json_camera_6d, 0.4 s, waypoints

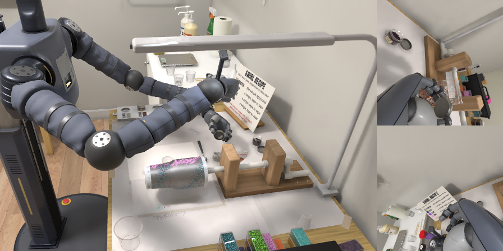R 100 -157 1052, -29 -36 89, 92 16 37, 35, tips 16 12 125, 15 81 126, 6 43 74, -10 40 66, -21 39 60. L 119 34 1207, -14 54 -83, -88 -46 -15, 34, tips 15 -20 124, 24 -69 125, 6 -69 125, -10 -42 56, -22 -41 51. Base. Camera 811, 3 -83 -56
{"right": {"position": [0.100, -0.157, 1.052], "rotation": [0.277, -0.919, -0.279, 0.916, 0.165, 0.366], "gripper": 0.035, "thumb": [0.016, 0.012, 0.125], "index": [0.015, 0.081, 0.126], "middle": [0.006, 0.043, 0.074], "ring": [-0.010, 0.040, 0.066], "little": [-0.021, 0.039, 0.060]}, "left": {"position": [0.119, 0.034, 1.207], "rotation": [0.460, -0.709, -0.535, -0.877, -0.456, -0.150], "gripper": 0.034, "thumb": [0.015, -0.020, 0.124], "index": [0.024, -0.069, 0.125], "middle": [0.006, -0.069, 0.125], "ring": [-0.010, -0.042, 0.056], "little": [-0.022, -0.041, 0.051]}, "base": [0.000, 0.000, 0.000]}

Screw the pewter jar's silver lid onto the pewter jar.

{"right": {"position": [0.100, -0.157, 1.052], "rotation": [0.277, -0.919, -0.279, 0.916, 0.165, 0.366], "gripper": 0.035, "thumb": [0.015, 0.012, 0.125], "index": [0.015, 0.081, 0.126], "middle": [0.006, 0.043, 0.074], "ring": [-0.010, 0.040, 0.065], "little": [-0.022, 0.039, 0.060]}, "left": {"position": [0.119, 0.035, 1.208], "rotation": [0.447, -0.709, -0.545, -0.884, -0.444, -0.147], "gripper": 0.019, "thumb": [0.016, -0.036, 0.121], "index": [0.023, -0.061, 0.123], "middle": [0.006, -0.062, 0.122], "ring": [-0.011, -0.042, 0.057], "little": [-0.021, -0.040, 0.052]}, "base": [0.000, 0.000, 0.000]}
